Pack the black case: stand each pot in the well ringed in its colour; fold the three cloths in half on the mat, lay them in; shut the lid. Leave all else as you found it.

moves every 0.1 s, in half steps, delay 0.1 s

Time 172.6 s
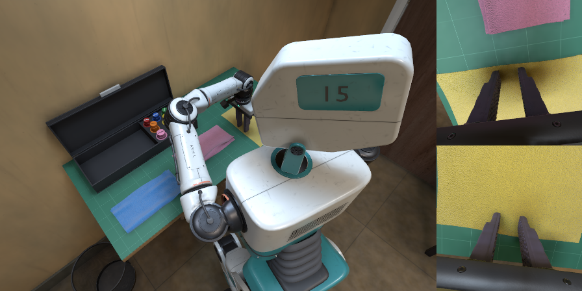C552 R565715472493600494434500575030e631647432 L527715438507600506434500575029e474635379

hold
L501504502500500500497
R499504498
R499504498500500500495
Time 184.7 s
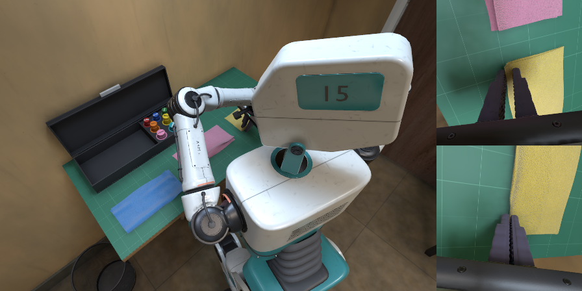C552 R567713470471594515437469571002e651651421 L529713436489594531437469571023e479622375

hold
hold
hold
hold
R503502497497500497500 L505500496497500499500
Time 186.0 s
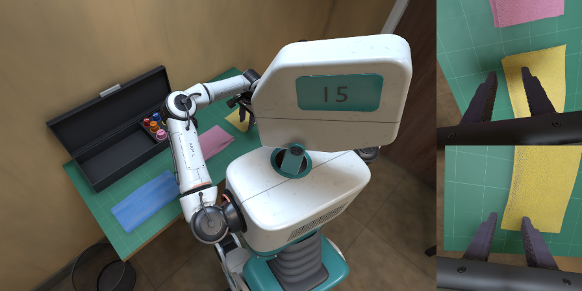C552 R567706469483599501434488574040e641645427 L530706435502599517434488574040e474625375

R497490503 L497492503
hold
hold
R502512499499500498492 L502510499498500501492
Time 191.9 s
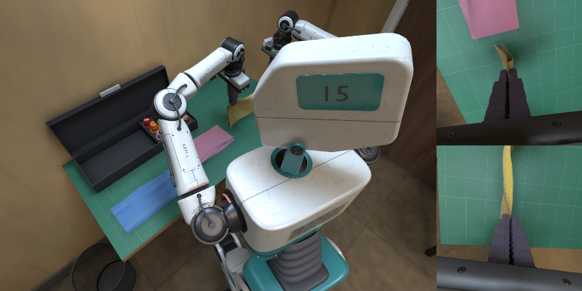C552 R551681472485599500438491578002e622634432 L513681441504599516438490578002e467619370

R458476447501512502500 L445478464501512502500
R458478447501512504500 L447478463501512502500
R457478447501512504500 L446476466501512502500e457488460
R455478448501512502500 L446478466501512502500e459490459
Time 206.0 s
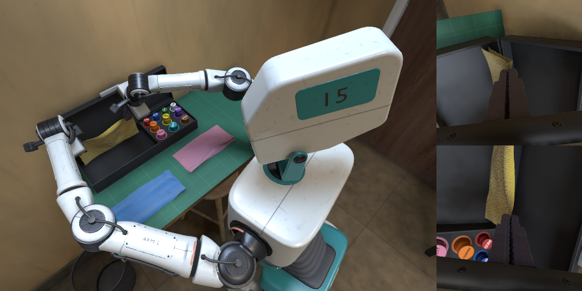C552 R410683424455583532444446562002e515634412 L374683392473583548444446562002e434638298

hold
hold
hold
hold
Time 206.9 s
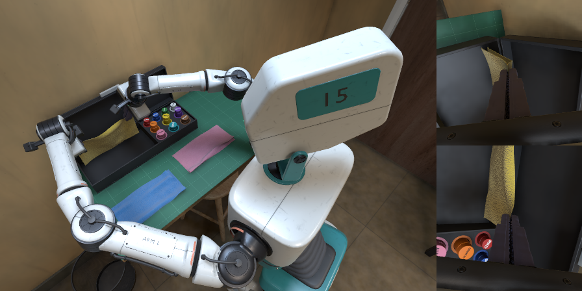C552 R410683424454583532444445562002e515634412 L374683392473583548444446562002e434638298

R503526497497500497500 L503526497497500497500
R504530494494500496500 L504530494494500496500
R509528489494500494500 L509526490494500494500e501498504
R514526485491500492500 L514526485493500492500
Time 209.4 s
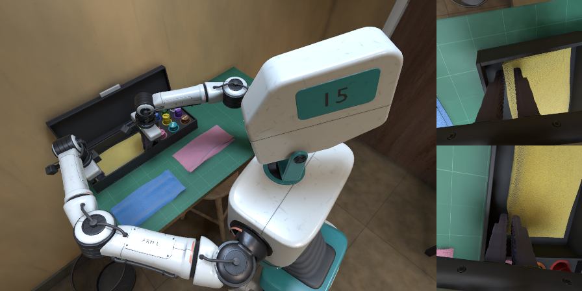C552 R426713407479598504434483573016e514646416 L390713374497598521434482573016e433645297

L500498500
R500494500 L500494500
R502488499 L502488499
R503478497 L503478497
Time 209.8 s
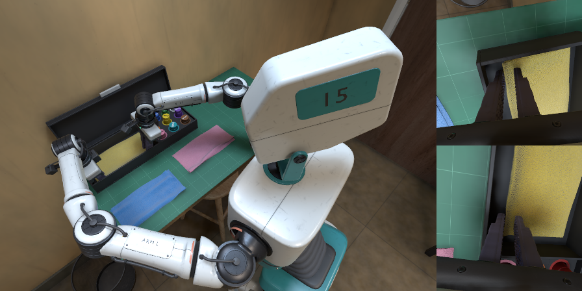C552 R426712407479598504434483573016e515646416 L390712374497598521434482573016e433645297

R503468497 L504468494
R502456495 L505456496
R504446494 L503446497
R505430496 L503430497
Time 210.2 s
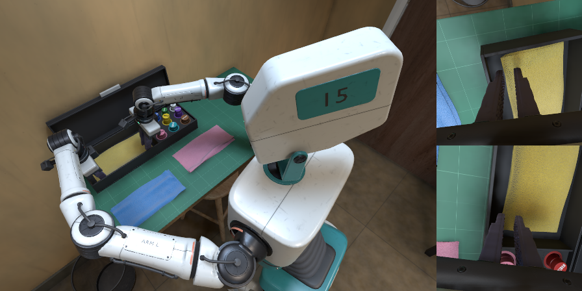C552 R427705406479598505434483573016e515642416 L391705373497598521434482573016e433642295

R503422497 L503422497
R501448497 L502448499
L500484500
hold
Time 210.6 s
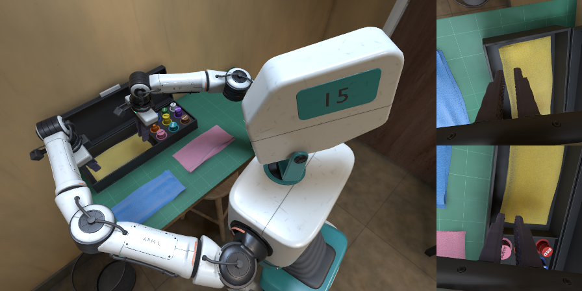C552 R428691405479598504434483573016e515636414 L392691373497598521434482573016e435636296

hold
R513500502499500498518 L513500500497500499518
R527500504e520486527 L527500504
R541498507497500499500 L542500505497500499500
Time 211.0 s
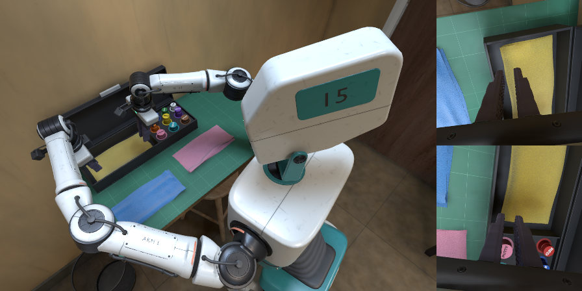C552 R429692405480598504434484573016e516636414 L393691373498598520434483573016e435636297

R552498510497500497500 L553500505497500499500
R565500512 L566500507497500497500e502482487
R576500512499500496500 L577500510495500498500e503482490
R582500512496500495500 L582498510e502486493
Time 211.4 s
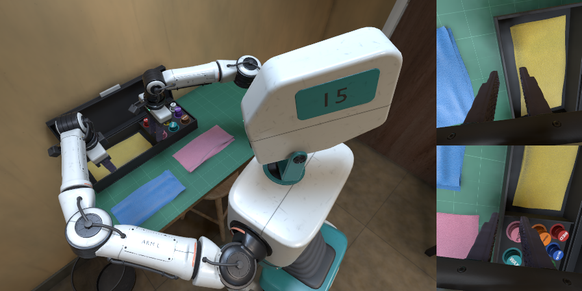C552 R442691408481598503434485573034e525632425 L406692374499598518434486573034e435633293

R582500512496500495500 L582500510497500497500e503488497
R582500512498500494500 L584500509496500495500
R583500514498500494500 L584500509
R583504514496500495500 L584504509497500497500
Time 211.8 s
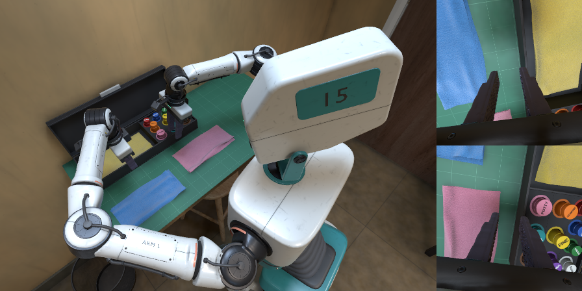C552 R457691410483599502433487573034e538630437 L422691376500599516433488574034e436630292

R583508514496500495500 L582508510497500497500
R582514512498500494500 L582512512497500497500
R580516513498500494500 L582516512497500497500
R579520513 L582520510497500497500
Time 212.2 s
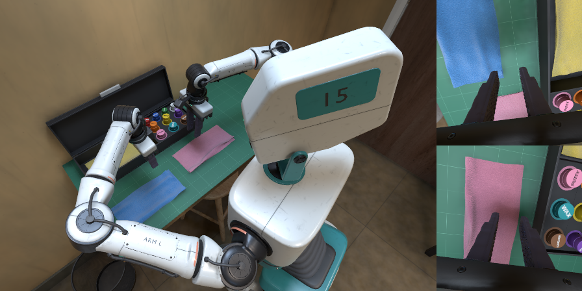C552 R478694413486599500433491574034e552631446 L442694379501599513433491574034e437629294

R579524513496500495500 L579524509497502497500
R579528513 L579526509497502497500e510492530
R578528511498500494500 L577528510497500497500
R575528510498502494500 L575526510497500499500
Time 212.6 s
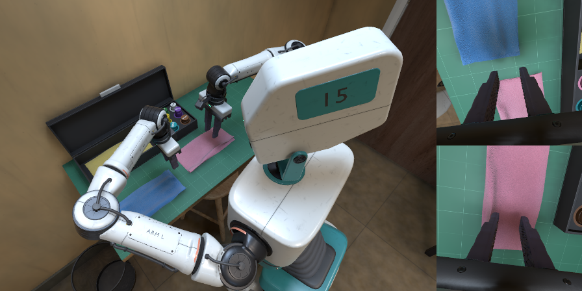C552 R493698416488599498433493574034e567635452 L457698381503599511433494574034e438627300

R569528510 L568528508497500499500
R558526510 L558526508
R545524508 L546524505
R529522505 L530522502
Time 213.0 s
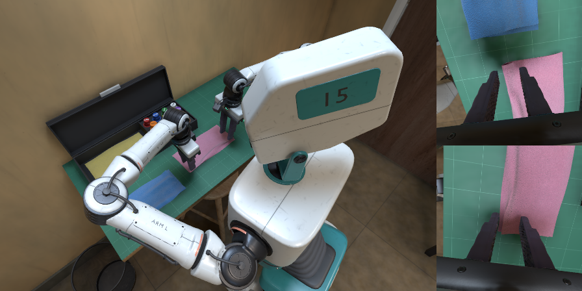C552 R509705418490599498433495574034e581640454 L473705383503600509433495574034e441627308

R518518502 L517520501
R506512500 L507512502
R502504499
hold
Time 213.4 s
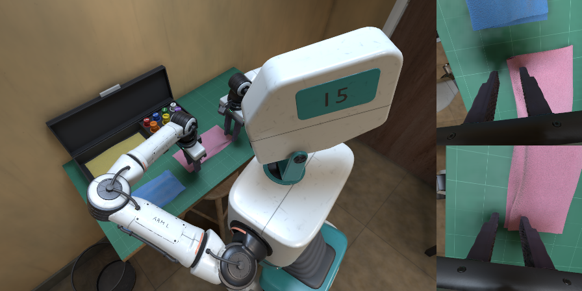C552 R512708419490599498433495574034e586642455 L477708383503600509433495574034e442628311

hold
R498514501 L500512500
R497526499e498500501 L498526501
R499530498e501504502 L498532501501500502500
R500526500501498502500 L501526502
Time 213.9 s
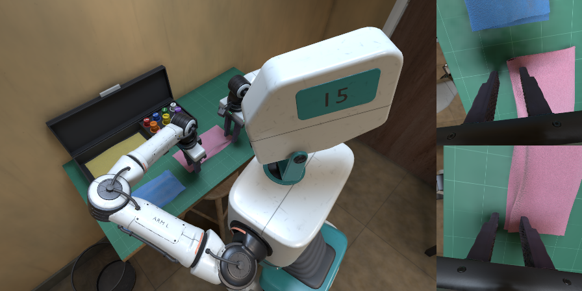C552 R512711419491600498433496574034e585642455 L477711383503600509433496574034e441630311

R502522499 L502520499
R500514500500500500500 L500514500
L498506501
L497502503
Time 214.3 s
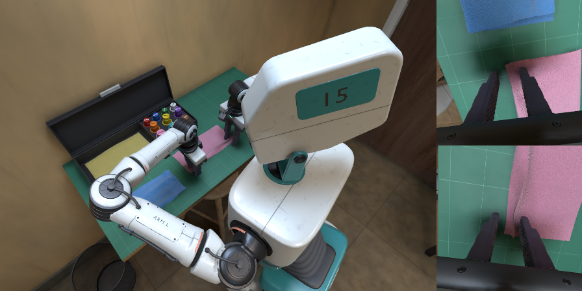C552 R512715419490599498433495574034e585644455 L477715383503600509433495574034e441631312

R499504503
R497502503500500500495 L497502503500500500496
L497502503
R497502503500500500491 L497502503502500499491
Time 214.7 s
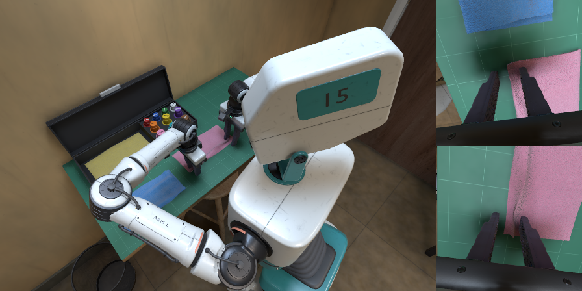C552 R512715419490599498433495574034e585644455 L476715384502600510433495574034e441632312

R497502503 L499502503
R497502503501500502490 L499502503500500500496
R497502503 L498502505
R497502503503500501495 L498502505501500502495
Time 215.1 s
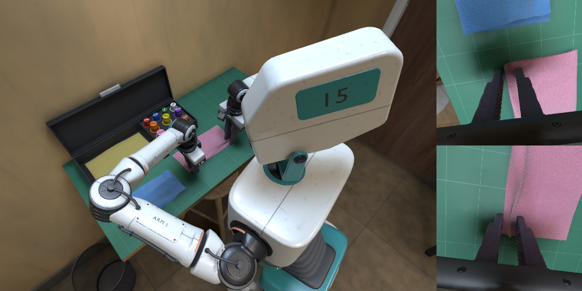C552 R511715419489599498433494574021e585644455 L476715384502599510433494574021e441632312

R495502504 L498502505503500501500
R497502503503500501495 L498502505503500501496
R495502504 L498502505503500501500
R495502504501500504496 L497502503503500501497
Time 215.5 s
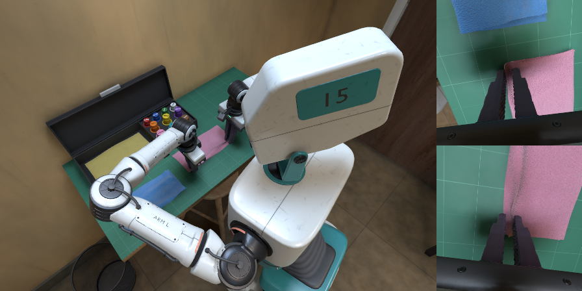C552 R511715420489599500433492574013e584644455 L475715385501599512433492574012e441632312

R495502504503500503500 L497502503503500503500
R495502504503500503495 L497502503503500503495
R495500504504500505495 L496502506503500503500
R499504503506500504500 L496500506506500504500
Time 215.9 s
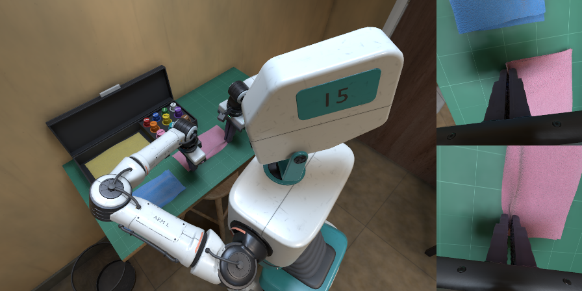C552 R509715420486599502433489574005e584644455 L475715386499599514433489574002e441631312

R499502503 L498500505
hold
L499502503500500500490
R499502503
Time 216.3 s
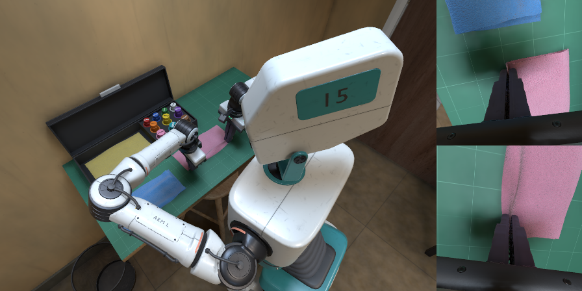C552 R509715421484599504433486573003e585644455 L474715387497599516434486573002e441631312

hold
R499502503
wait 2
R499498503 L500498500
R499494503501500502500 L498492501
R497484503 L497484503501500502500
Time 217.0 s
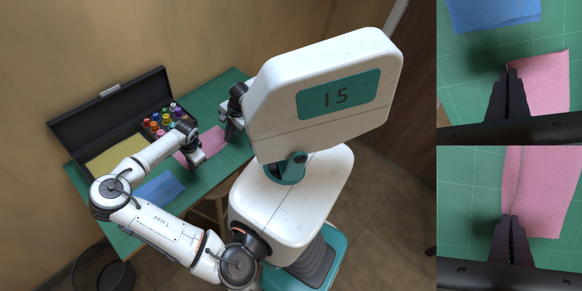C552 R509715421485599504433486573003e585644455 L474715387497599516434486573002e441631312

R497476503501500502500 L497476503503500501500
R496466506503500501500 L496466506503500501500
R492458507503500503500 L492458509504500501500
R489450510502500506500 L491452510505500502500e507474489
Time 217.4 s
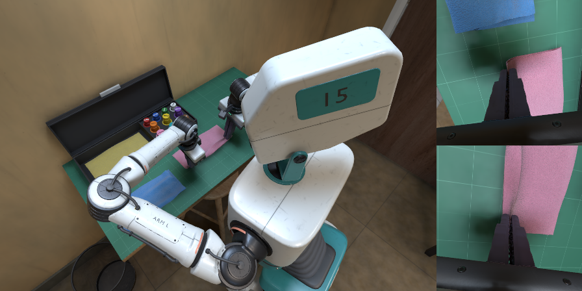C552 R509710422483598505434485573003e586642455 L474710388497598517434485573002e441628311

R489444512501500504500 L489444512505500502500e509470490
R486434515504500505500 L487434517505500502500
R482430517504500505500e497468492 L482428517505500502500
R476430510504500505500 L477428512505500502500
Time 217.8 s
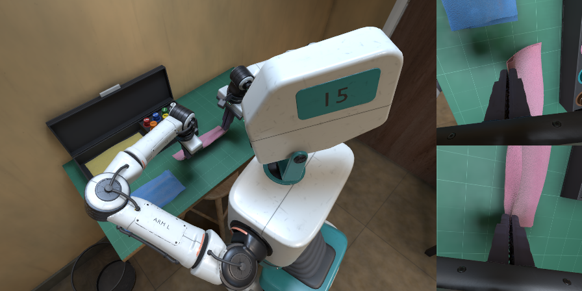C552 R506697424479598507434481573003e586638454 L471697390495598521434481573002e443623308

R468430505504500505500 L468430505506500504500
R455440492504500505500 L455442492506502504500
R444454479504498505500 L444454479506500504500
R437466469504500505500 L437466469505500502500
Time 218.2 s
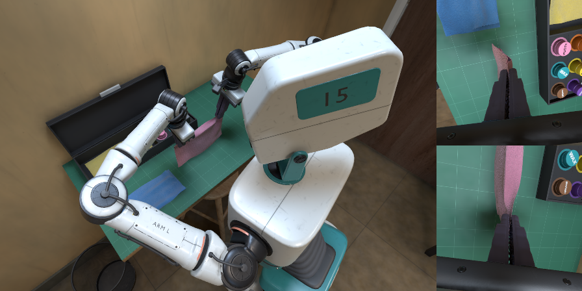C552 R499683425476597509435477572003e581631452 L464683391493596525435476572002e443619303

R435476463506500504500 L435476465506500504500
R433480459506500506500 L434482461506500504500
R435482459504500507500e438470473 L433482459504500505500
R435482459504500507500 L431482460504500505500
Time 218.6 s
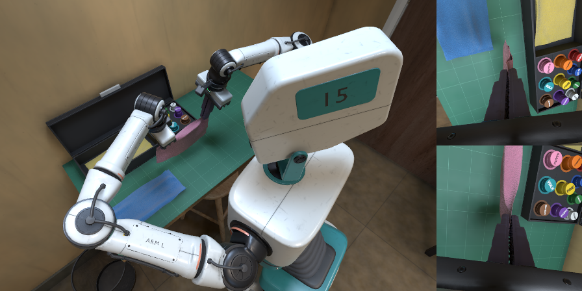C552 R485677417473595513436472571003e566625448 L450677384490595530436471571002e440620291

R435482459504500505500 L432482462504500505500e496506446
R435482459506500504500 L434484461504500505500
R435482459506500506500 L434482461504498505500
R435482459504498507500 L434482461506498504500
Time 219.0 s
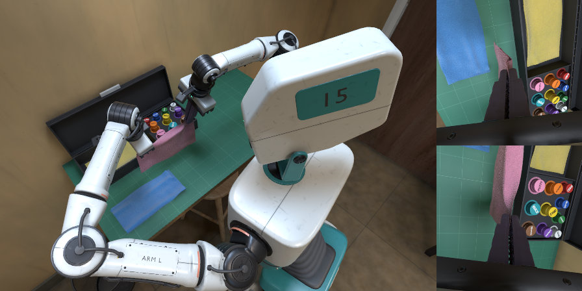C552 R471673408470594516437467570003e552620440 L435673375487594532437467570002e438623279

R436482461504500505500 L434482461506500504500
R435482459504500505500 L432482462504500505500
R433482459504500507500 L432482462504500505500
R432482468504500507500 L430482469504500507500
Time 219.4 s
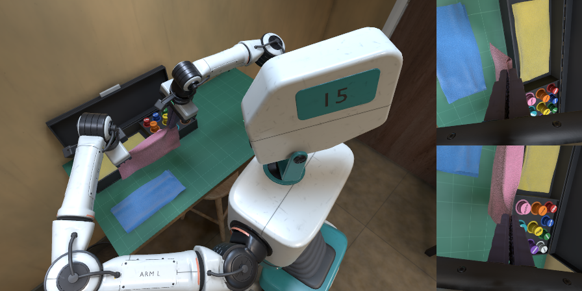C552 R458669401467592519438463569003e539617430 L423669368485592536438463569002e438626270

R429484478506500506500 L427484478504500507500e501504485
R428488499506498504500 L426488500504498505500e498500507
R429492520504498505500 L429490520506498504500e494500525
R436496541504500507500 L436496541506500504500e491502543
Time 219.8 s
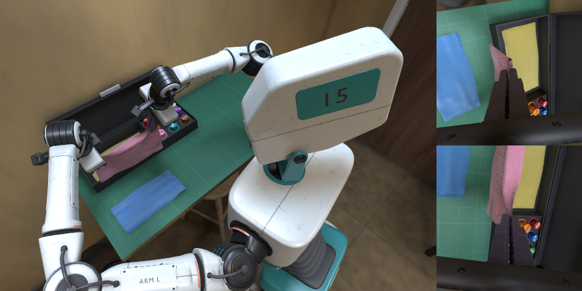C552 R441665395464590523439458567003e528616419 L405665362481590539439458567002e438628267

R442498552506500506500 L442498552504500507500e493498553
R444502559506500506500 L445502557504500507500e495500559
R446506559504500507500 L446506559506500506500e497502558
R448514558504500507500 L448516558506498506500
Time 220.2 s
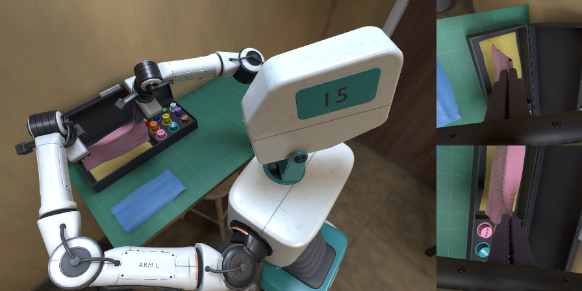C552 R428665405461588526440454566003e523620415 L392665372479588542441454566002e436628279

R451524555506500504500 L450524557506498506500
R455532549506500504500 L456532551506500506500
R461538541504500505500 L462536543506500506500
R469538534504500505500 L469536534
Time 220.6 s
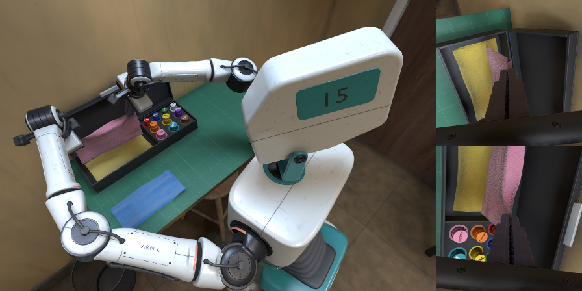C552 R418669415458586529442450564003e518626412 L382669383476586545442450564002e436631291

R476534527506500504500 L476534527503500503500
R480528522 L482530521503500503500
R484522516503500503500 L484524516503500503500
R489516510 L489516512
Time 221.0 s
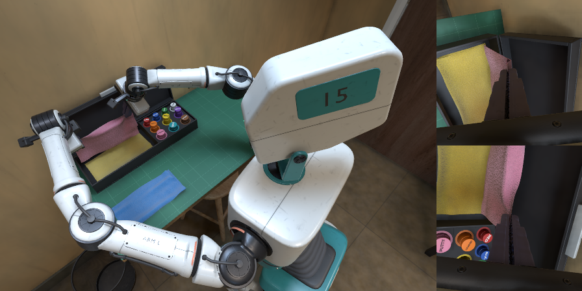C552 R412677423456584531443447563003e515632410 L376677390474584547443447563002e435635297

R494512508 L492510509
R497506503 L497506503501500502500
hold
L500498500
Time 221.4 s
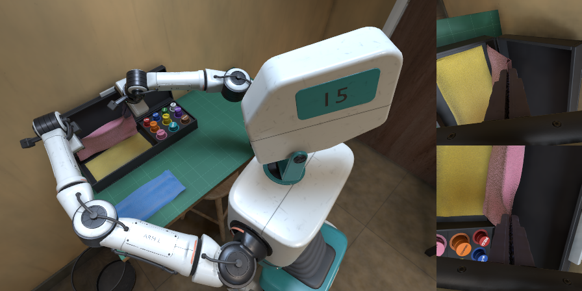C552 R410680425455583532444446562003e514633410 L374680392473583548444446563002e435637299

hold
hold
L500500500
hold
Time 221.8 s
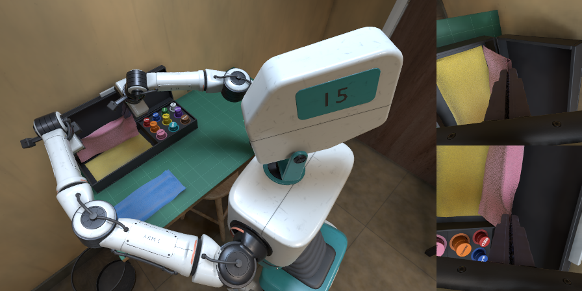C552 R410680424455583532444446562003e514633410 L374680392473583548444446563002e435637299

hold
hold
hold
hold
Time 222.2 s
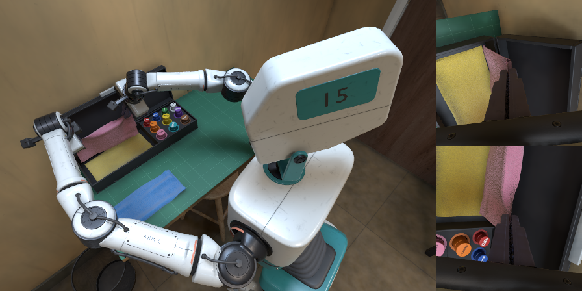C552 R410680424455583532444446562003e514633410 L374680392473583548444446563002e435637299

hold
hold
hold
hold
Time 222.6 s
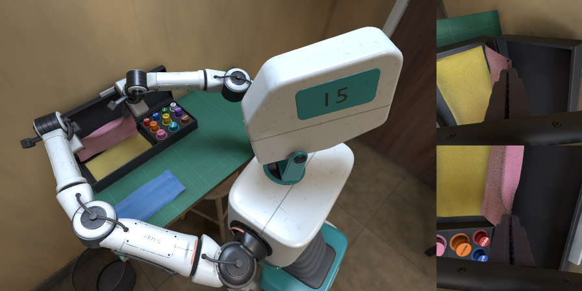C552 R410680425455583532444446562003e514633410 L374680392473583548444446563002e435637299

hold
hold
hold
hold
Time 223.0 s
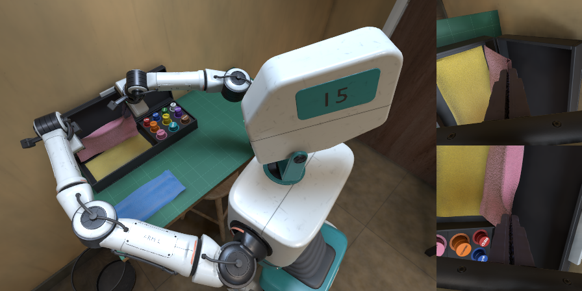C552 R410680425455583532444446562003e514633410 L374680392473583548444446563002e435637299

R504502494 L502514499499500498500
R510506486497500499500 L504526499499500496500
R515514482494500496500 L505532496496500495500
R518522477492500494500 L508532493494500494500
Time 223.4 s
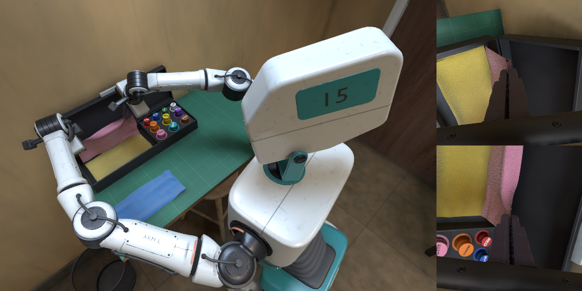C552 R411681423455584532444446563003e515633411 L374683392474584548443447563002e435638299

R521530476491500492500 L514530487491500492500
R522534478490500491500 L518530479489500493500
R520538478490498489500 L523534473489500491500
R520542478488500489500 L524538471490500489500
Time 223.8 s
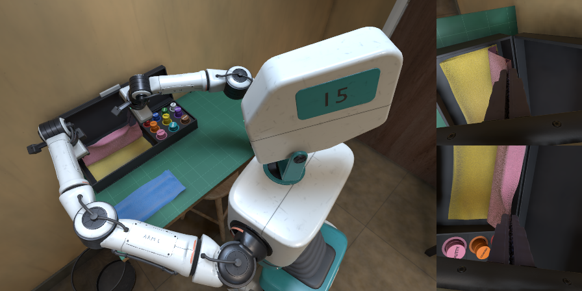C552 R415686418460588526441453566003e516634414 L377689389478588542441453566002e434639299

R520544478488500489500 L526540470488500489500
R520544478488500489500 L528542469487500487500
R520546478487500487500 L528544469487500487500
R521546480487500487500 L526544470487500487500
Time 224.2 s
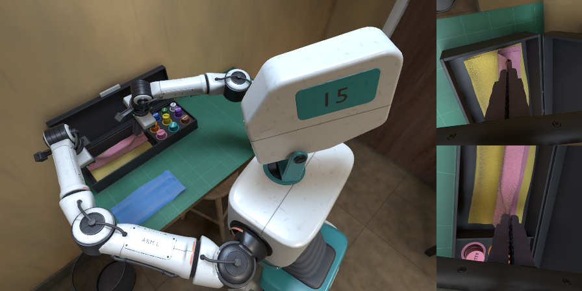C552 R420696414467593518437464569003e515638415 L383698383485593534437464569002e434641297

R519544481488500489500 L525540475488500489500
R518538483488500489500 L523536475488500489500
R514532487489500491500 L516530480489500491500
R511526488491500492500 L512524485491500492500
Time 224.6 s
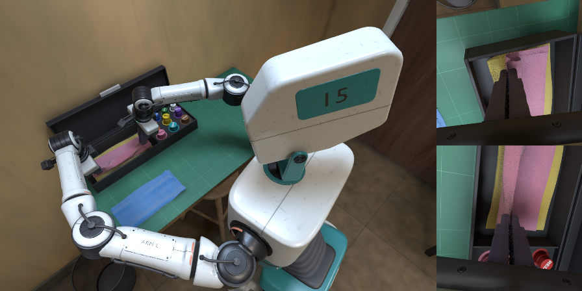C552 R424705410475596509435476572003e515643415 L388707377493596526435476572002e433644296

R508520493 L510518492494500494500
R504512494497500497500 L506512494
R503506497 L503506497497500499500
hold
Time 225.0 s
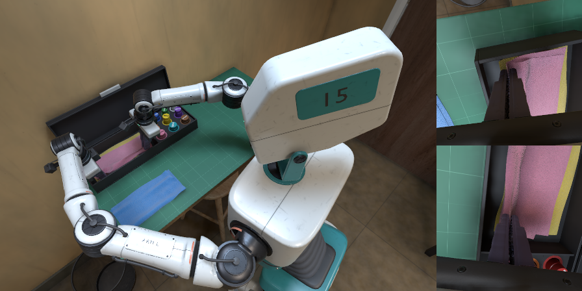C552 R425710408479598505434482573003e514645415 L390711374497598521434482573002e433645297

hold
hold
R499490503501500502500 L498488501503500501500
R497476503503500503500 L497476503503500503500
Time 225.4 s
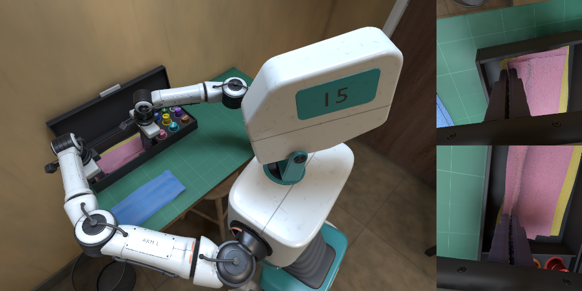C552 R426710407479598505434483573003e514646415 L390711374497598521434483573002e433645297

R492464507506500506500 L494466506506500506500
R487458513509500508500 L489462512509500508500
R482454523511500509500 L483454518512500511500
R474448528515500512500 L477450525515500512500
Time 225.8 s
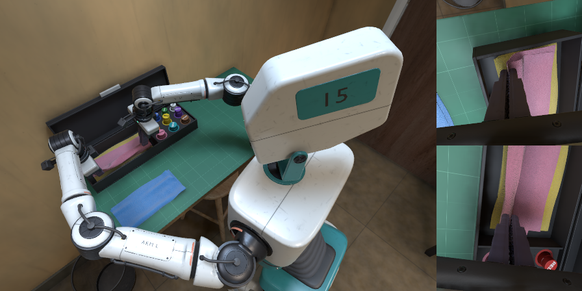C552 R424703409475597509435477572003e515642415 L389705376493597525435477572002e433643295

R469448534515500514500 L471450531515500514500e504482499
R464448538516500516500 L467450534516500516500e503482503
R461452541518500515500 L467454539518500515500e503488503
R462456543518500515500 L466458537518500515500
